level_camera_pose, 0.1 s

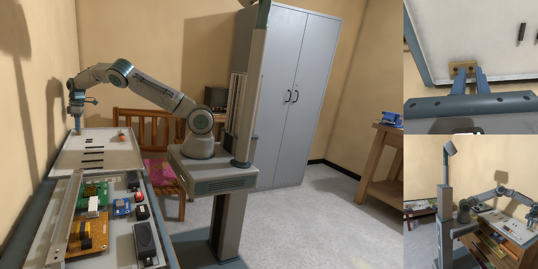R -630 373 1131, -4 100 -1, 38 0 -93, 17. Base. Camera 417, 3 30 95, 100 -9 0
R342593533496600499538500407017 B500500500

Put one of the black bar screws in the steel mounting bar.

R342595533496600498537500407017
